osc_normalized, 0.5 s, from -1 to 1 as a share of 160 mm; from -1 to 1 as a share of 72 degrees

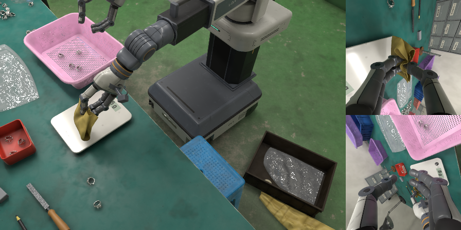R 639 75 1023, 71 -14 -69, -61 37 -70, 25, tips 0 -21 145, 12 20 146, -12 20 146. L 778 247 888, 76 -11 -64, 63 -9 77, 0, tips 0 6 146, 12 -5 148, -12 -4 146. Camera 906 789 1561, -37 -45 -81, -78 63 1

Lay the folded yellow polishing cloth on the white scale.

[0.002, 0.000, -0.001, 0.000, 0.000, 0.000, 0.61, 0.000, 0.000, 0.000, 0.000, 0.000, 0.000, 0.000, 0.000, 0.000, 0.209, -0.272, -0.117, 0.002, -0.007, -0.020, 1.00, 0.000, 0.000, 0.000, 0.000, 0.000, 0.000, 0.000, 0.000, 0.000]
